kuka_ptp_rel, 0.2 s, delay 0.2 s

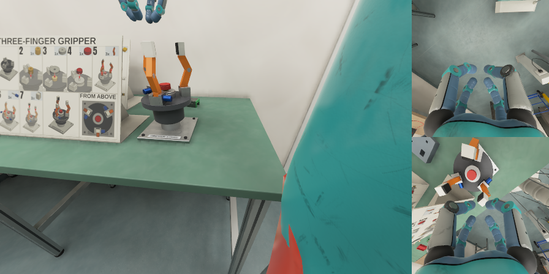R joints 90 73 -64 103 -75 97 112, 449 -291 293, 6 4 -100, -50 87 0, 30, tips 0 -21 123, 21 0 123, 0 22 123, -22 0 123. L joints 65 75 -43 99 -87 108 -98, 449 395 240, -1 4 -100, -73 -68 -2, 23, tips 0 18 123, 18 0 123, 0 -18 123, -18 0 123. Torso joints 494. Base. Head -53 33. Camera 130 -71 238, 50 -67 -55, -80 -60 0

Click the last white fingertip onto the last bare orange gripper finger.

R: PTP_REL {A1 0.34, A2 -0.05, A3 0.23, A4 -0.25, A5 0.24, A6 0.49, A7 0.04}
L: GRIP(23.3)
